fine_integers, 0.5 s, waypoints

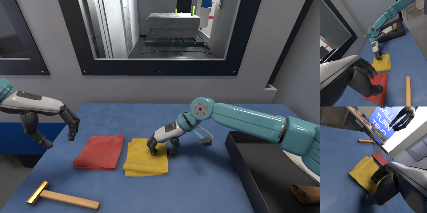R 546 -11 19, 0 8 -100, 0 100 8, 44, tips 15 18 124, 21 77 125, 4 76 125. L 458 250 187, -15 -9 -98, -58 82 1, 32, tips 15 -23 124, 21 -70 126, 4 -71 125. Base. Head 0 36. Camera 203 0 470, 81 0 -58, 0 -100 0
54593,-1118,1923,-21,-31389,-1273,4359,1502,1779,12406,2073,7672,12501,406,7604,12496,45793,24983,18692,8991,-28336,691,3240,1529,-2304,12420,2104,-7035,12565,415,-7052,12511,0,0,0,-10,6212

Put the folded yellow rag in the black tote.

54593,-1131,1196,-26,-31396,-1268,4354,1513,1777,12386,2070,7678,12498,404,7610,12491,45800,24964,18714,8989,-28337,693,3234,1526,-2316,12420,2101,-7079,12573,412,-7033,12504,6,20,0,-10,6216
